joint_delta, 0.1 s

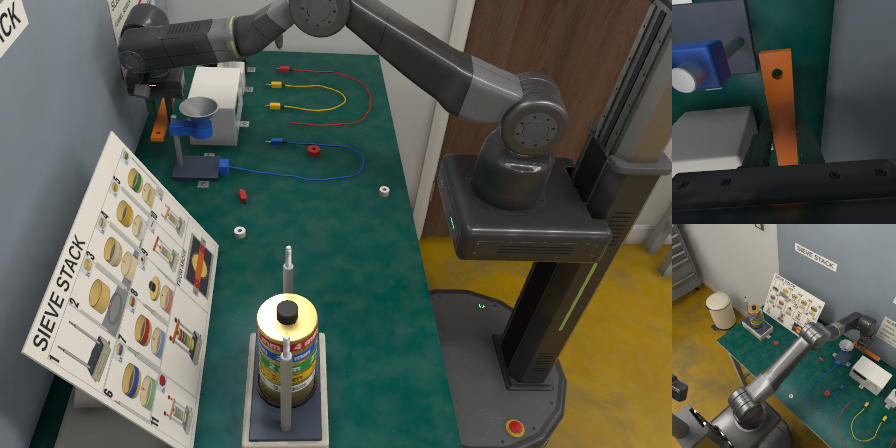R joints 8 73 30 -11 73 84, 794 -205 890, 4 -19 -98, 100 3 3, 25. Torso joints 476. Base. Camera 485 902 1602, -7 -73 -68, -100 3 6

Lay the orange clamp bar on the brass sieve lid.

R501470504500519496475 B500500500
